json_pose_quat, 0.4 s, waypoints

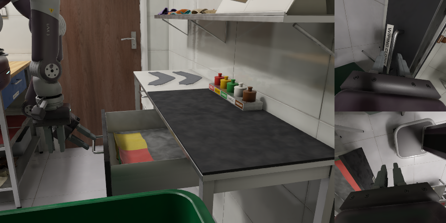R 278 -44 854, 1 0 -100, -100 1 -1, 20. L 357 157 776, 76 -1 -64, 64 -1 76, 33. Base. Camera 415 -855 1208, 21 93 -31, 97 -22 0
{"right": {"position": [0.278, -0.044, 0.854], "rotation": [0.005, -0.705, 0.709, -0.002], "gripper": 0.020}, "left": {"position": [0.357, 0.157, 0.776], "rotation": [0.302, 0.645, 0.637, 0.294], "gripper": 0.033}, "base": [0.000, 0.000, 0.000]}

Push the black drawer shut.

{"right": {"position": [0.278, -0.044, 0.853], "rotation": [0.003, -0.705, 0.709, -0.001]}, "left": {"position": [0.372, 0.157, 0.763], "rotation": [0.302, 0.645, 0.638, 0.294]}}
